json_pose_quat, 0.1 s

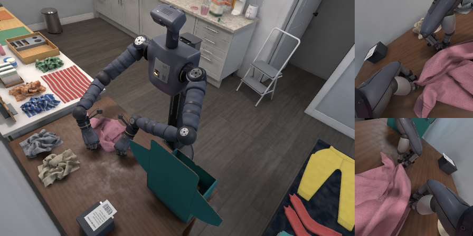R 588 -20 16, -3 -1 -100, 15 99 -1, 0, tips 16 39 125, 22 51 126, 3 46 124, -13 47 121, -28 49 109. L 508 101 15, 2 -7 -100, -99 -16 0, 0, tips 15 -40 125, 22 -53 127, 3 -49 124, -12 -47 122, -27 -49 109. Base. Camera 877 757 1057, -56 -43 -71, -69 72 11
{"right": {"position": [0.588, -0.020, 0.016], "rotation": [0.016, -0.076, -0.997, 0.006], "gripper": 0.000, "thumb": [0.016, 0.039, 0.125], "index": [0.022, 0.051, 0.126], "middle": [0.003, 0.046, 0.124], "ring": [-0.013, 0.047, 0.121], "little": [-0.028, 0.049, 0.109]}, "left": {"position": [0.508, 0.101, 0.015], "rotation": [0.023, 0.762, -0.647, 0.030], "gripper": 0.000, "thumb": [0.015, -0.040, 0.125], "index": [0.022, -0.053, 0.127], "middle": [0.003, -0.049, 0.124], "ring": [-0.012, -0.047, 0.122], "little": [-0.027, -0.049, 0.109]}, "base": [0.000, 0.000, 0.000]}

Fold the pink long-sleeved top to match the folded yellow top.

{"right": {"position": [0.588, -0.021, 0.010], "rotation": [0.018, -0.076, -0.997, 0.006], "thumb": [0.022, 0.082, 0.099], "index": [0.018, 0.024, 0.112], "middle": [0.005, 0.037, 0.118], "ring": [-0.013, 0.048, 0.122]}, "left": {"position": [0.509, 0.102, 0.010], "rotation": [0.022, 0.762, -0.646, 0.028], "thumb": [0.022, -0.085, 0.098], "index": [0.019, -0.027, 0.113], "middle": [0.005, -0.039, 0.119], "little": [-0.027, -0.050, 0.109]}}
